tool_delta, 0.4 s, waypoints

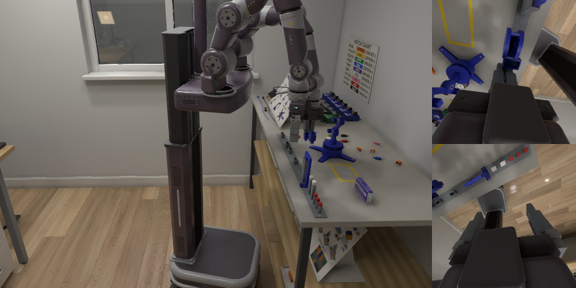R 273 469 1101, 0 100 0, -24 0 -97, 94. L 386 571 1320, 1 100 -1, -100 1 -2, 9. Base. Camera 725, 0 42 91, 100 1 0

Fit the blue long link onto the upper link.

R500500500500500500500 L474389407500499500492 B500500500
